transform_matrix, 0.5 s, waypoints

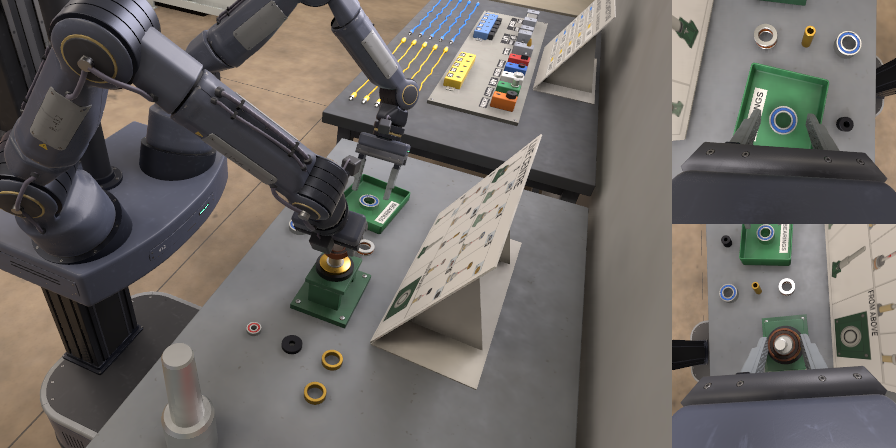R 497 3 127, 0 50 -87, 100 0 0, 46. L 468 299 45, 0 -50 -87, -100 0 0, 65. Base. Camera 715 -659 747, -25 73 -64, 92 38 8
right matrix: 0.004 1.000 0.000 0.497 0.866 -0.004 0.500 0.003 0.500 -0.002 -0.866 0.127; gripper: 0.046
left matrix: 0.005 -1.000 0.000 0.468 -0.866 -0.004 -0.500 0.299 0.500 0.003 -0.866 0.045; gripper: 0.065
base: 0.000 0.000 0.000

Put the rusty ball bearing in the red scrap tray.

right matrix: -0.009 1.000 -0.004 0.498 0.865 0.010 0.502 -0.002 0.502 0.001 -0.865 0.217; gripper: 0.037
left matrix: 0.004 -1.000 0.001 0.467 -0.866 -0.004 -0.500 0.298 0.500 0.001 -0.866 0.045
base: 0.000 0.000 0.001
